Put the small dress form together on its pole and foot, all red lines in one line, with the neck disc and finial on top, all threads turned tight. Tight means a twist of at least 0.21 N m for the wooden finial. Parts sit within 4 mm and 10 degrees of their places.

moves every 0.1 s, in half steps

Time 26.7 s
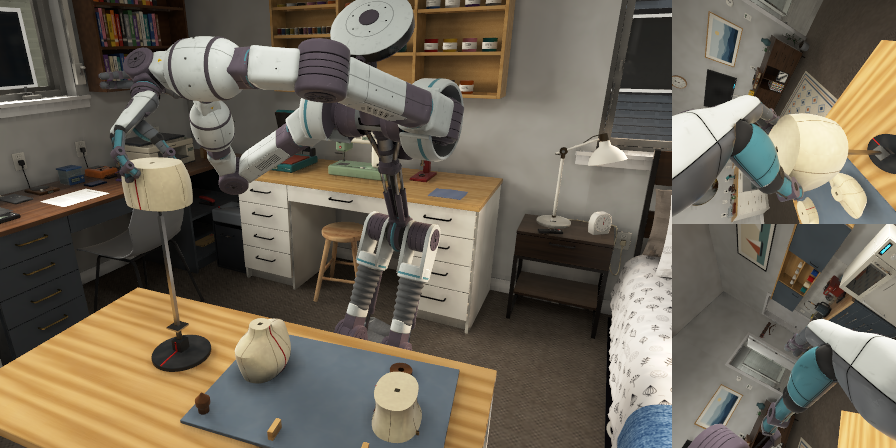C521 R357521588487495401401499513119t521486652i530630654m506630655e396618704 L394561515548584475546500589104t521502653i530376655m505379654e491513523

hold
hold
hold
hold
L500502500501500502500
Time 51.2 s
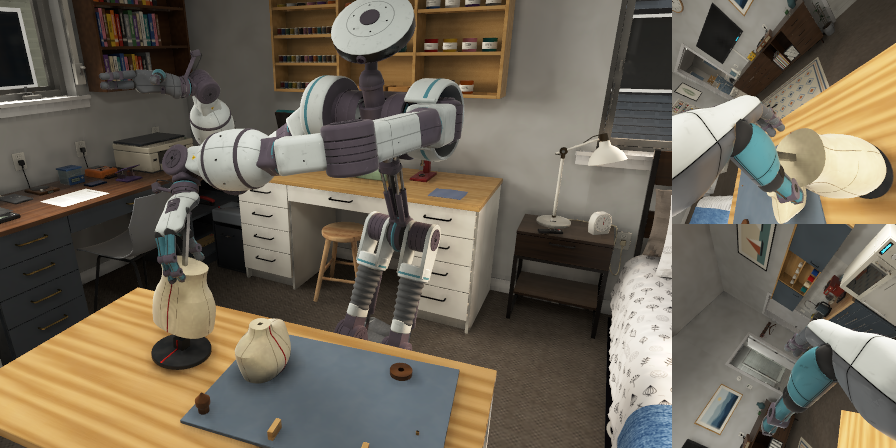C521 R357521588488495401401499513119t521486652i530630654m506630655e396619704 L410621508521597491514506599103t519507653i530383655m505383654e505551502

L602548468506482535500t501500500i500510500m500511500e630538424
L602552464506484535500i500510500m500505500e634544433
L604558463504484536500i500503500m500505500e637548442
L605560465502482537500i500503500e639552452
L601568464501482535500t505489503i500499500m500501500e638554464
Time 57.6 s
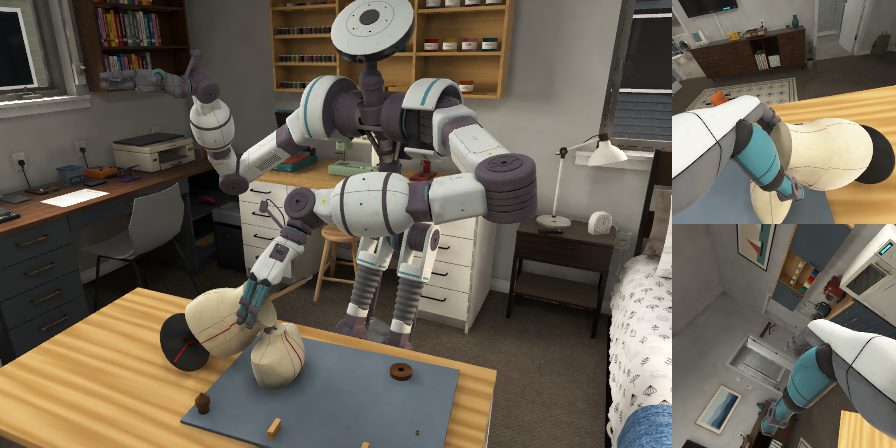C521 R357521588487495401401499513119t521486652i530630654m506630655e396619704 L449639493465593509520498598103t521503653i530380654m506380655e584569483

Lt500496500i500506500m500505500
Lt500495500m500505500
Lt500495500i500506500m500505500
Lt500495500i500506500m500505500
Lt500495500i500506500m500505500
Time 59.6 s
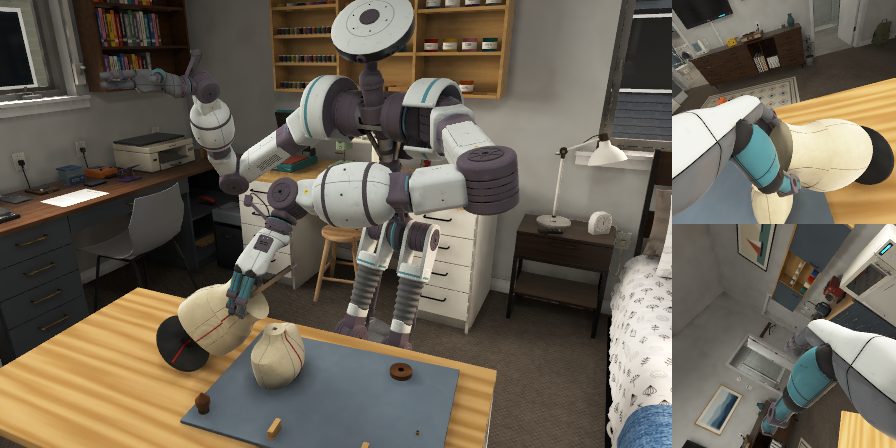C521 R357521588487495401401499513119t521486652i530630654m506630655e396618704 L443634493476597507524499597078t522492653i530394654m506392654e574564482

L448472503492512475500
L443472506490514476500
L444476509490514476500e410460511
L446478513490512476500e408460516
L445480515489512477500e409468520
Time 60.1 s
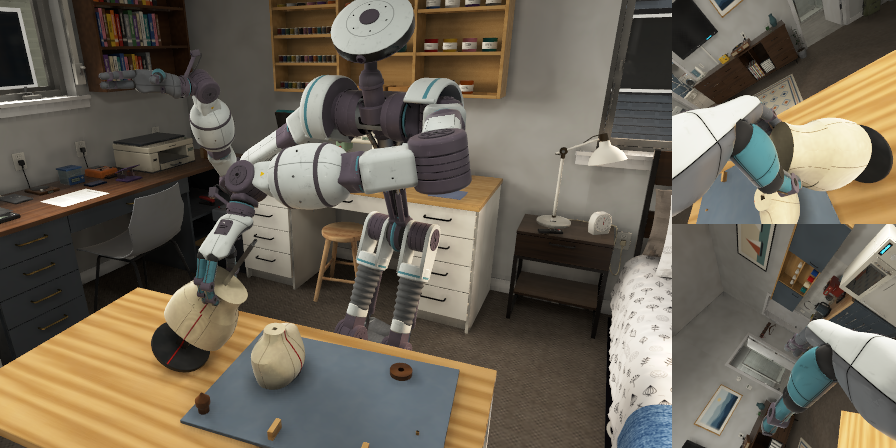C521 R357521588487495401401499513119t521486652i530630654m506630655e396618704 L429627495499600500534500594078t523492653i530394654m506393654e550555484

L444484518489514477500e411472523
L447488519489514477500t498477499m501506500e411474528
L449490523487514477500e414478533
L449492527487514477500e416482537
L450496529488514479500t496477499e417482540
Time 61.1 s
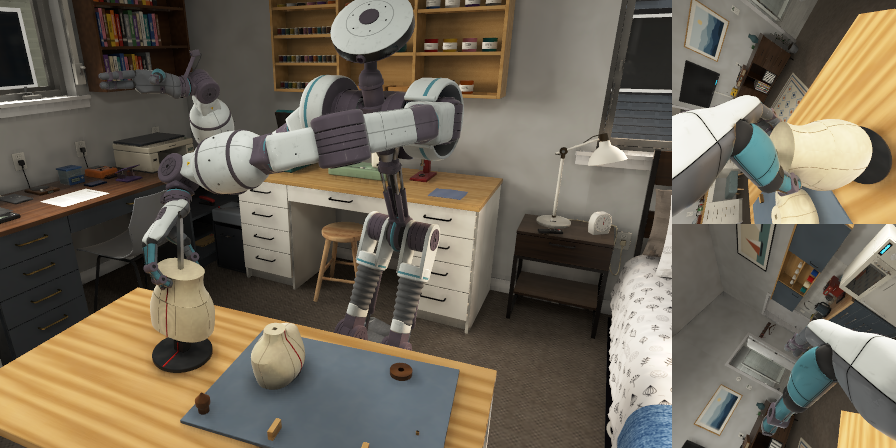C521 R357521588487495401401499513119t521486652i530630654m506630655e396618704 L401625508540589478548500588078t523492653i531394654m507392654e501547506

L465510519491494482500e432508557
L472508516493494486500e448524548
L480508510493496490500e464532535
L485508505494496492500e474528528
L486508507497498495500e477528522
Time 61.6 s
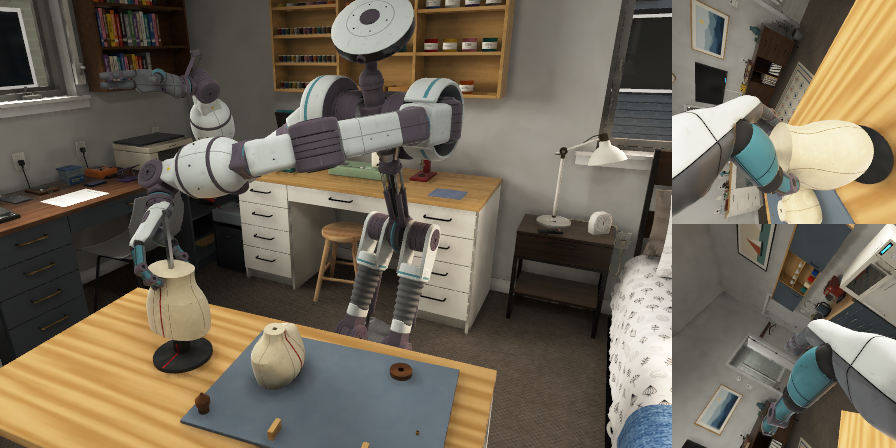C521 R357521588487495401401499513119t521486652i530630654m506630655e396618704 L395627511552582475543500590078t520492653i530394654m506392655e487553518

L488506508498498496500e484524517
L494504505e491514509
L498504501499500498500
Lt502477498m500508499
hold
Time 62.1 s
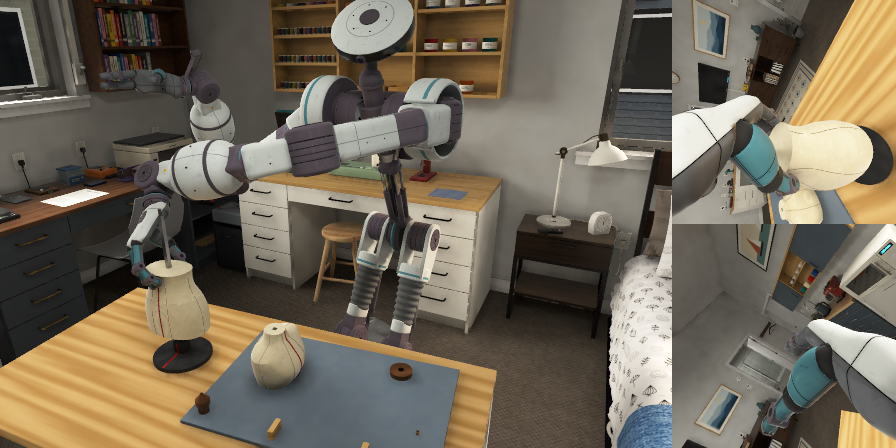C521 R357521588487495401401499513119t521486652i530630654m506630655e396619704 L394627512553581474542501591078t520492653i530394654m506392654e484556521

hold
L504504498
L505504496t502483500i499511500m500506500e511514490
L505504496t501494500i500504500m500502500e509516491
Lt500501500i500499500m500499500
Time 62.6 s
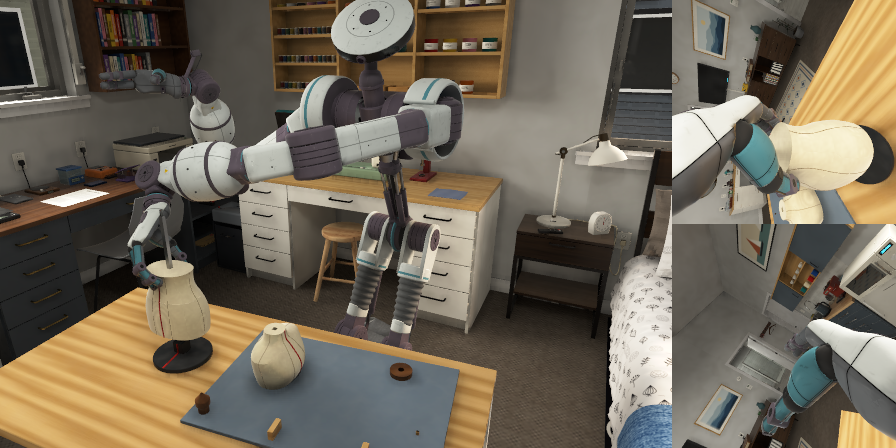C521 R357521588487495401401499513119t521486652i530630654m506630655e396619704 L394627511553581474543500590080t520493653i530394654m506392654e485557520

hold
Li500499500m500499500
Lt500501500i500499500m500499500
Lt500502500i500497500m500497500
Lt501506500i500493500m500494500
Lt501506500i500492500m500494500
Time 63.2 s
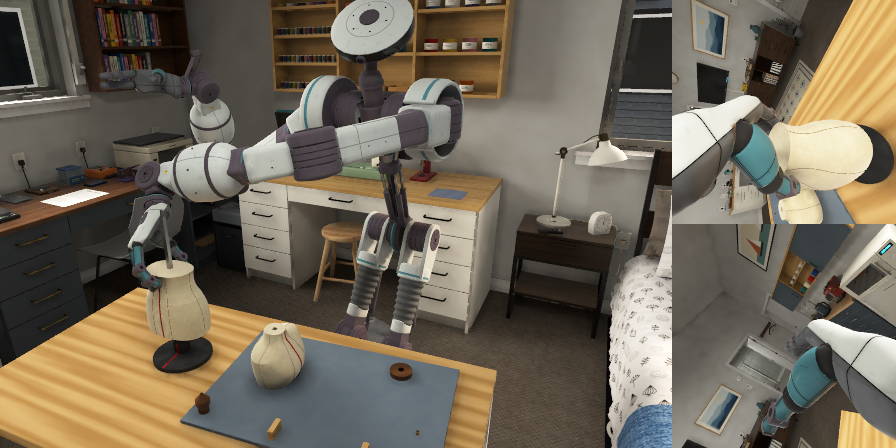C521 R357521588487495401401499513119t521486652i530630654m506630655e396619704 L395627511553581475543500590088t520496653i530389654m506387654e486558519

Lt501504500i500495500
hold
hold
L498496501t501501500i500499500m500499500
L487482506t501504500i500496500m500496500e495506509
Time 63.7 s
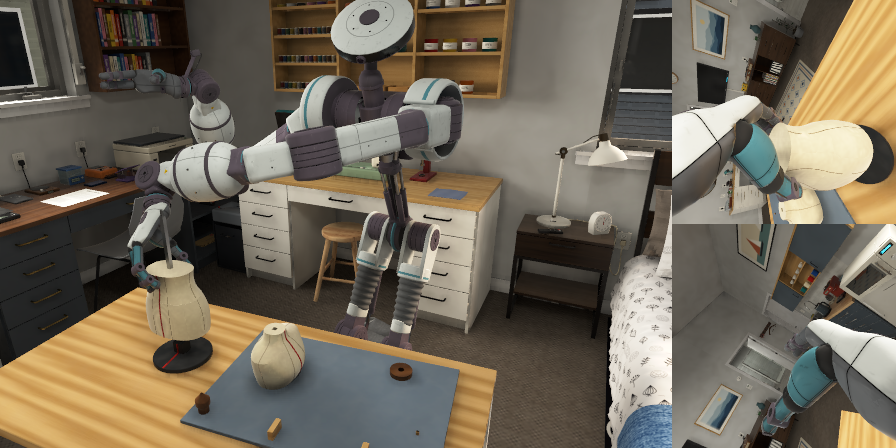C521 R357521588487495401401499513119t521486652i530630654m506630655e396619704 L394627511553581475543500591097t521501653i530383654m506383654e486557519

L475464512t501508500i500492500m500492500e486508518
L460442519501500502500
L451422526501498502500
L452406525501494506500
L459406522503490510500t500497500i500503500m500502500
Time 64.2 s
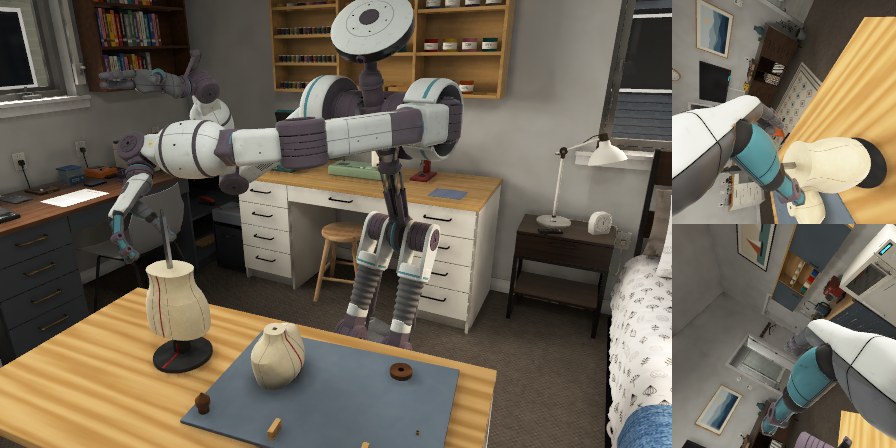C521 R357521588487495401401499513119t521486652i530630654m506630655e396618704 L383607517551583478539500592112t522508653i530376654m505376654e478553528

L467402514504486513500t500493500i500506500m500506500e477452531
L472400511505482515500t500491500i500509500m500509500e484448530
L483402506504480518500t499490500i500510500m500510500e494448516
L500412500504478522500t499490500i500510500m500510500e509434496
L528438489505476524500t500494500i500506500m500505500e536434460
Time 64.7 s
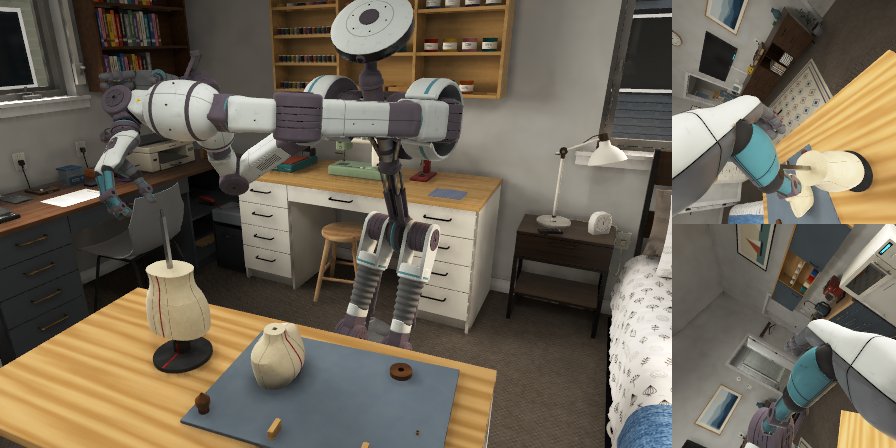C521 R357521588487495401401499513119t521486652i530630654m506630655e397619704 L378582519539592490522502598083t521494653i530391654m506390654e476539532

L558464477503474525500t500495500i500505500m500505500e560450431
L582506467502476521500m500501500e577472411
L593526462501478520500t500490500i500507500m500504500e590472410
L595540463502478519500t500499500i500501500m500501500e592464420
L594542465502480517500i500499500m500501500e591448436
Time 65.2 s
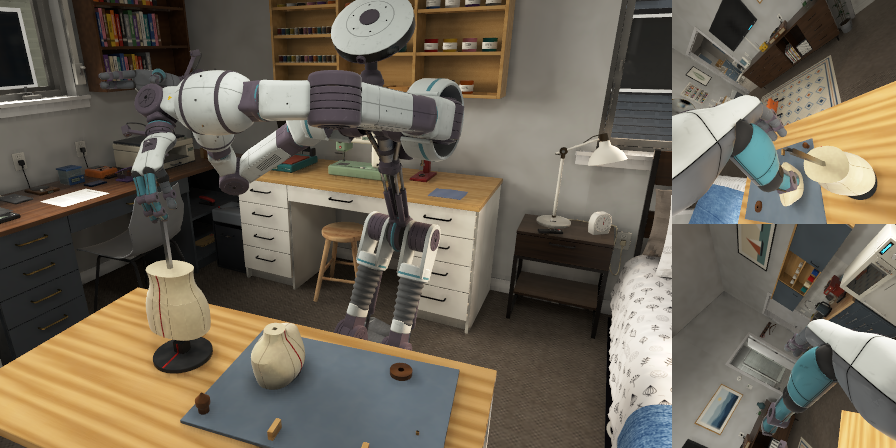C521 R357521588488495401401499512119t521486652i530630654m506630655e396619704 L400586511520598496500504600072t521488653i530396655m506393654e498527512

L594546465501480515500i500497500e590458443
L596546464503480514500e591488440
L595544463503482516500e591492445
L595548463502482517500e591482454
L593548463500480518500e588494457
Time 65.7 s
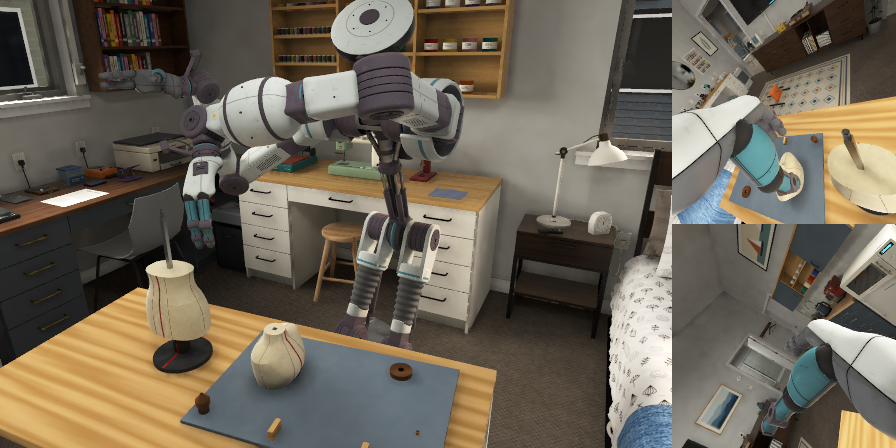C521 R357521588488495401401499512119t521486652i530630654m506630655e396619704 L425599502503600498483503598076t521490653i530394654m506393654e522520497

L591552467499480516500e587518455
L585558470499480516500e582532458
L582568471499480516500e576540463
L575576475496480515500e567548468
L566578477494482516500e557546475
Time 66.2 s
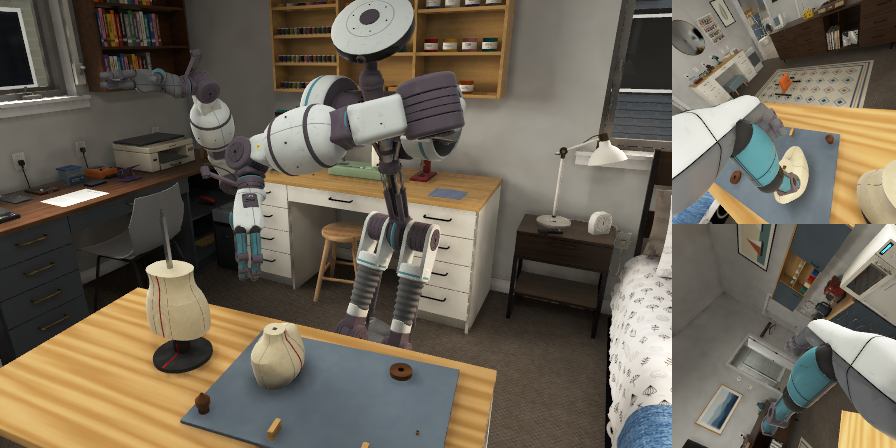C521 R357521588488495401401499513119t521486652i530630654m506630655e396619704 L446616495487599494464501593076t521490653i530394654m506393654e544529487

L562590481494482516500e548558479
L554588483494480516500e544572481
L545584487495482513500e533570486
L539576490494486512500e524556490
L529554490494490510500e517536494
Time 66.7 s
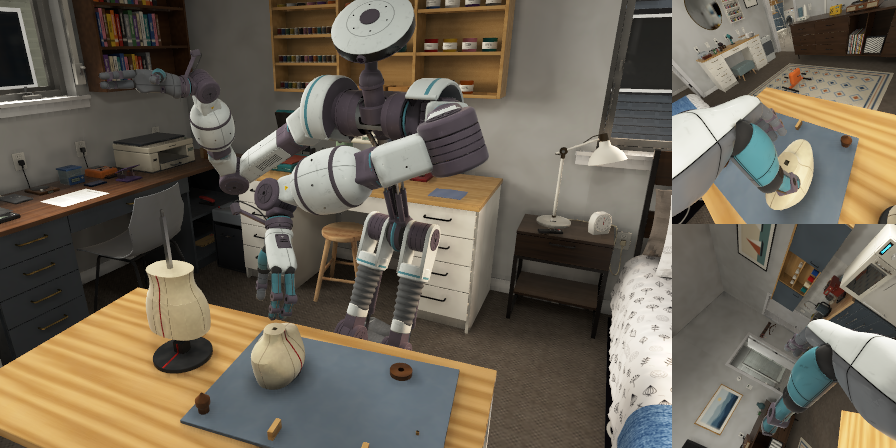C521 R357521588487495401401499513119t521486652i530630654m506630655e396619704 L459638490476596486451500587076t521490653i530394654m506393654e555545483

L523542493496492506500e513528496
L513522498
L503506501498498501500
hold
hold
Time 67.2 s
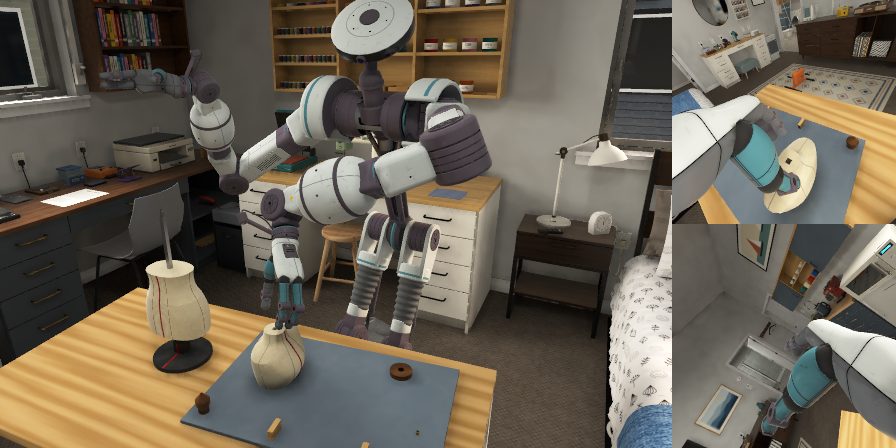C521 R357521588487495401401499513119t521486652i530630654m506630655e396619704 L461642490474595483448501585076t521490653i530394654m506393654e557549482

L500510500
L502520499
L502532499
L500538500t500498500i500502500m500502500e494518501
L500536500t500495500i500505500m500505500e492516502
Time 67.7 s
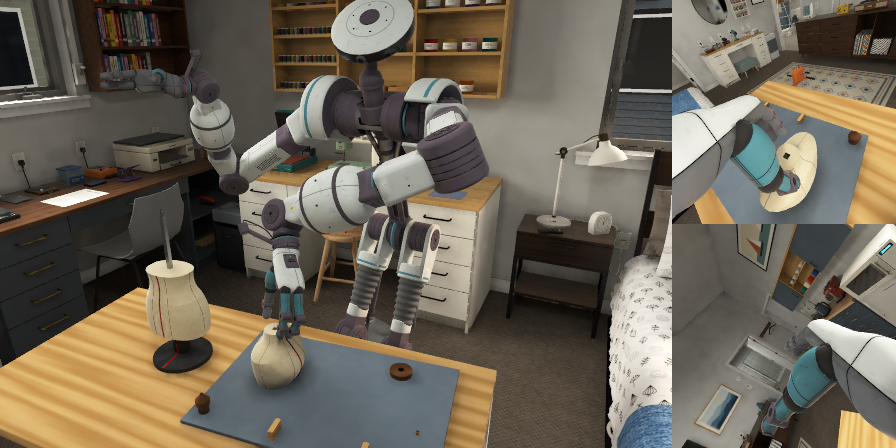C521 R357521588487495401401499513119t521486652i530630654m506630655e396619704 L461649490474595484448501585074t521489653i530395654m506394654e556553482

L500528500m500505500e496514502
L501522502t500496500m500501500e498512501
L500512500t500499500m500501500e500506500
Lt500497500i500503500m500502500e500504500
L500502500t499500500i500501500m500501500
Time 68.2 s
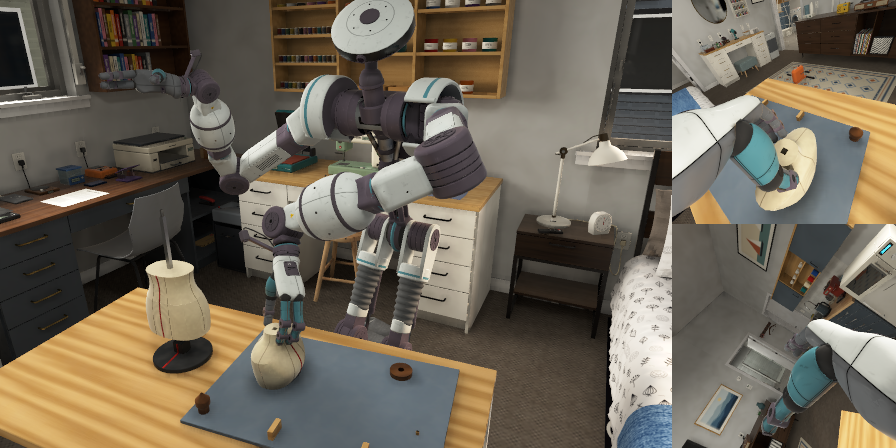C521 R357521588487495401401499513119t521486652i530630654m506630655e397619704 L461653490474595483448501585064t521484653i530400655m506399655e555555483

Lt500499500i500501500m500501500
L500500500501500502500t500496500i500504500m500504500
Li500505500m500505500
Lt500496500i500505500m500505500
Lt500496500i500505500m500505500
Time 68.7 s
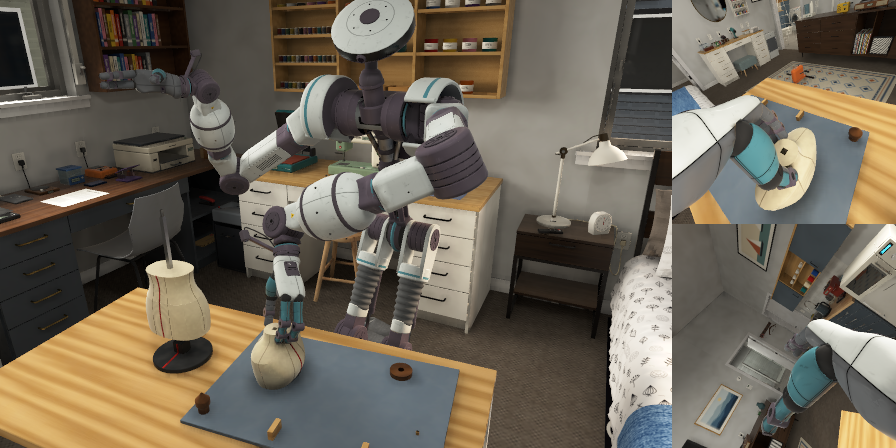C521 R357521588487495401401499513119t521486652i530630654m506630655e397619704 L461653490473595484448500585055t521480653i530405655m506404655e555556483

Lt500496500i500505500m500505500
Lt500501500i500499500m500505500
Li500499500m500505500
Lm500501500
Lt500493499i500505499m500502499
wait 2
L500480500t500494500i500505500m500503500
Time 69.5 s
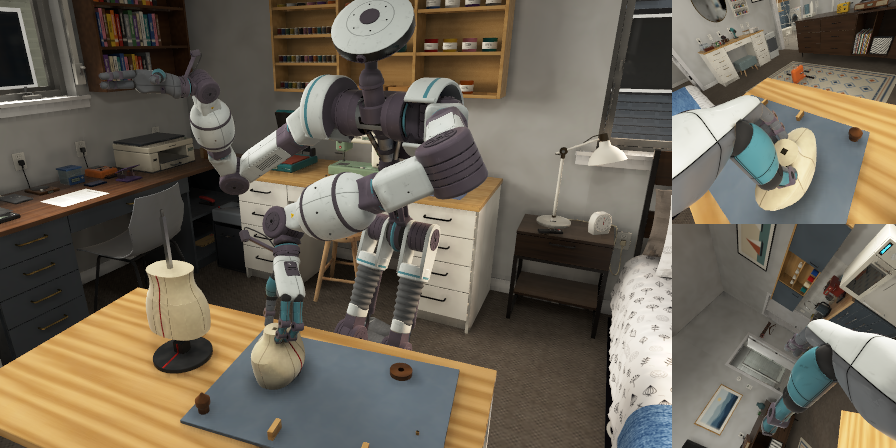C521 R357521588487495401401499513119t521486652i530630654m506630655e397619704 L461653490473595484448500585050t521479653i530407654m506409654e555556483

L498454501500502500500t500493500e507470497
L492422502500508500500t501491499i500506499m500503499e514450497
L487402504500516500500t501489499i500508499m500504499e521440498
L480392505500524500500t501488499m500505499e527432500
L478400506500530500500t501487498i500509499e528438502
